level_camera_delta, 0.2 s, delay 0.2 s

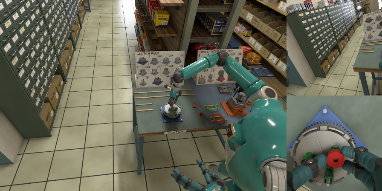R 241 905 863, -1 100 2, 58 -1 81, 19, tips 0 -18 145, 12 17 146, -12 18 146. L 202 674 291, -55 7 83, 79 36 50, 126, tips 0 75 145, 12 -74 147, -12 -74 147. Base. Camera 1011, 3 70 72, 100 -4 0

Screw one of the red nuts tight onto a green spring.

R502500499501399498502t500499500i500501500m500502500 L500500500 B500500500
